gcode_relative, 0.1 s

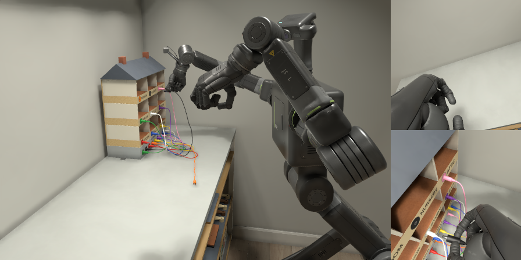R 531 -473 294, 52 21 -83, -14 -94 -32, 0, tips 18 36 106, 19 56 108, 7 46 62, -10 44 55, -23 42 51. L 335 326 401, 0 -29 -96, -100 0 0, 10, tips 17 -29 106, 18 -65 108, 6 -43 74, -10 -40 66, -21 -39 59. Base. Camera 365 1132 602, 2 -95 -30, -100 -1 -1

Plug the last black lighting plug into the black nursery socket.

T1 G91 G1 X13.2 Y-2.8 Z-4.5 A0.0 B0.2 C-0.3 S0.0
T1 M100 (thumb) 0.0 2.0 -2.0
T1 M100 (index) 0.0 -2.0 -3.0
T2 G91 G1 X0.5 Y0.4 Z-0.3 A0.0 B0.0 C0.0 S10.5
